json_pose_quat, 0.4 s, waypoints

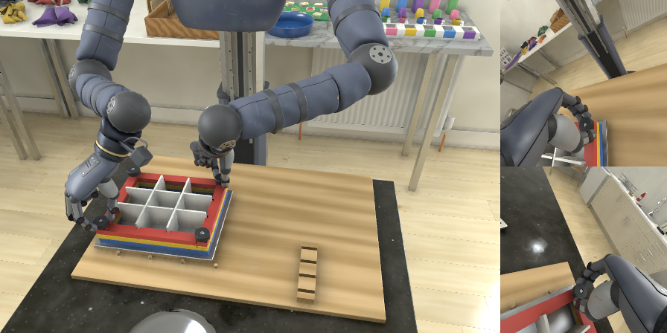R 578 -166 79, 0 1 -100, 64 -77 -1, 19, tips 14 29 124, 24 63 125, 7 63 125, -10 42 56, -22 42 51. L 423 38 77, 0 0 -100, 91 41 1, 19, tips 18 -29 125, 24 -62 125, 7 -64 125, -10 -43 56, -22 -42 51. Base. Camera 1074 203 635, -77 -12 -62, -14 99 -2
{"right": {"position": [0.578, -0.166, 0.079], "rotation": [0.004, -0.941, -0.338, -0.003], "gripper": 0.019, "thumb": [0.014, 0.029, 0.124], "index": [0.024, 0.063, 0.125], "middle": [0.007, 0.063, 0.125], "ring": [-0.010, 0.042, 0.056], "little": [-0.022, 0.042, 0.051]}, "left": {"position": [0.423, 0.038, 0.077], "rotation": [0.002, 0.542, 0.840, 0.002], "gripper": 0.019, "thumb": [0.018, -0.029, 0.125], "index": [0.024, -0.062, 0.125], "middle": [0.007, -0.064, 0.125], "ring": [-0.010, -0.043, 0.056], "little": [-0.022, -0.042, 0.051]}, "base": [0.000, 0.000, 0.000]}

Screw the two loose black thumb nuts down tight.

{"right": {"position": [0.579, -0.168, 0.083], "rotation": [0.000, -0.954, -0.301, -0.002], "gripper": 0.004, "thumb": [0.019, 0.054, 0.115], "index": [0.022, 0.052, 0.121], "middle": [0.006, 0.049, 0.118], "ring": [-0.011, 0.042, 0.057], "little": [-0.021, 0.042, 0.051]}, "left": {"position": [0.422, 0.031, 0.079], "rotation": [0.000, 0.577, 0.817, -0.001], "gripper": 0.003, "thumb": [0.015, -0.059, 0.113], "index": [0.022, -0.051, 0.121], "middle": [0.006, -0.052, 0.121], "ring": [-0.011, -0.042, 0.056], "little": [-0.021, -0.041, 0.051]}}
